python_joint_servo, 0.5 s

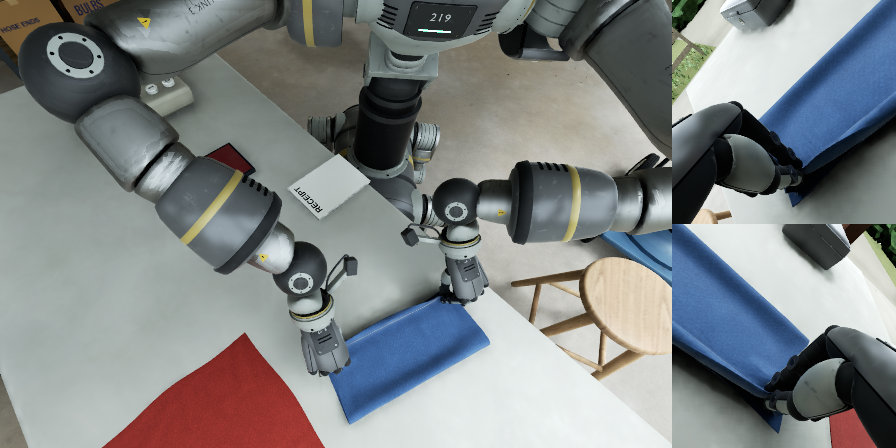R joints -59 140 50 107 34 -34 77, 654 -120 21, 0 0 -100, 90 45 0, 0, tips 13 32 106, 19 41 105, 7 41 107, -11 39 102, -23 40 92. L joints 108 30 -117 125 35 -94 132, 543 87 25, 0 0 -100, -89 -45 0, 0, tips 13 -33 106, 19 -43 106, 2 -38 105, -11 -39 102, -24 -40 92. Torso joints 152. Camera 731 -136 595, -50 2 -87, -4 100 4
right.servo_j([-1.025, 2.443, 0.878, 1.863, 0.601, -0.587, 1.350])
right.gripper.move(0.000)
right.move_thumb(0.013, 0.032, 0.106)
right.move_index(0.019, 0.041, 0.105)
right.move_middle(0.007, 0.041, 0.107)
right.move_ring(-0.011, 0.039, 0.102)
right.move_little(-0.023, 0.040, 0.092)
left.servo_j([1.880, 0.524, -2.041, 2.174, 0.618, -1.641, 2.304])
left.gripper.move(0.000)
left.move_thumb(0.013, -0.033, 0.106)
left.move_index(0.019, -0.043, 0.106)
left.move_middle(0.002, -0.038, 0.105)
left.move_ring(-0.011, -0.039, 0.102)
left.move_little(-0.024, -0.040, 0.092)
torso.move(0.152)

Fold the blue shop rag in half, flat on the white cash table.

right.servo_j([-0.934, 2.450, 0.872, 1.879, 0.733, -0.588, 1.277])
right.move_thumb(0.016, 0.061, 0.092)
right.move_index(0.015, 0.027, 0.098)
right.move_middle(0.004, 0.031, 0.101)
left.servo_j([1.939, 0.567, -1.993, 2.206, 0.680, -1.648, 2.248])
left.move_thumb(0.016, -0.060, 0.093)
left.move_index(0.016, -0.027, 0.099)
left.move_middle(0.005, -0.032, 0.102)
left.move_little(-0.023, -0.040, 0.092)
